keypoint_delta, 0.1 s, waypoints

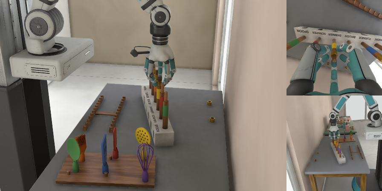R 62 494 1247, 0 100 0, 66 0 75, 33, tips 0 -25 147, 23 -8 146, 14 20 147, -14 19 147, -23 -7 146. Base. Camera 669, 0 41 91, 100 0 0

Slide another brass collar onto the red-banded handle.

R500494500504500503497500496t500500500i500500500m500500500r500500500l500500500 B500500500
